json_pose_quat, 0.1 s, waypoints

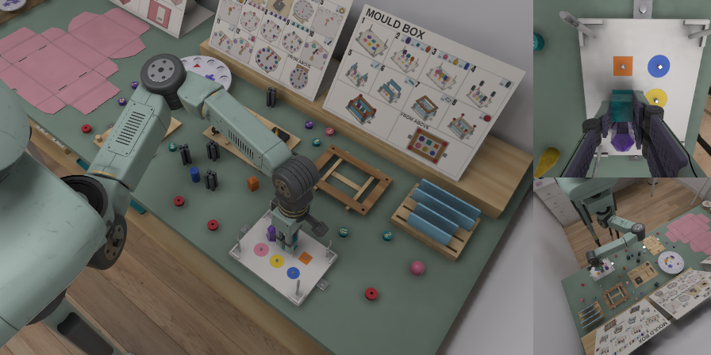R 537 -255 51, 0 1 -100, -100 2 0, 24. Base. Camera 113 -516 987, 46 36 -81, 61 -79 0
{"arm": {"position": [0.537, -0.255, 0.051], "rotation": [0.002, -0.700, 0.714, 0.002], "gripper": 0.024}, "base": [0.000, 0.000, 0.000]}

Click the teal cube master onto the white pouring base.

{"arm": {"position": [0.537, -0.255, 0.048], "rotation": [0.002, -0.697, 0.717, 0.002], "gripper": 0.000}}
